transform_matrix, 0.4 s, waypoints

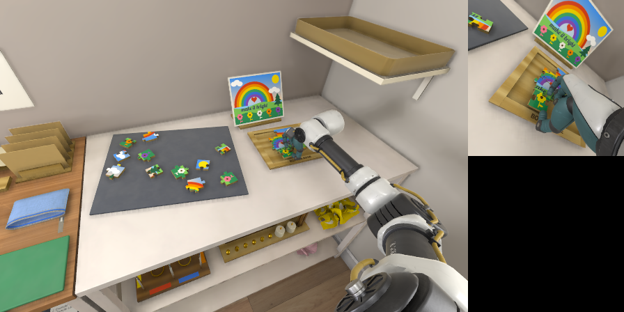R 484 -614 21, 0 1 -100, 96 -29 0, 24, tips 17 20 107, 17 72 108, 6 45 64, -10 42 57, -22 41 52. Base. Head -35 38. Camera 107 -56 579, 58 -45 -68, -58 -81 5
matrix: 0.291 0.957 -0.003 0.484 0.957 -0.291 0.006 -0.614 0.004 -0.005 -1.000 0.021; gripper: 0.024; thumb: 0.017 0.020 0.107; index: 0.017 0.072 0.108; middle: 0.006 0.045 0.064; ring: -0.010 0.042 0.057; little: -0.022 0.041 0.052
base: 0.000 0.000 0.000
head: -0.619 0.670

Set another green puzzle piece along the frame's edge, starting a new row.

matrix: 0.272 0.962 0.028 0.484 0.955 -0.274 0.116 -0.613 0.119 -0.005 -0.993 0.019; gripper: 0.008; thumb: 0.018 0.033 0.103; index: 0.019 0.059 0.103; middle: 0.006 0.045 0.063; ring: -0.010 0.042 0.056; little: -0.022 0.042 0.052
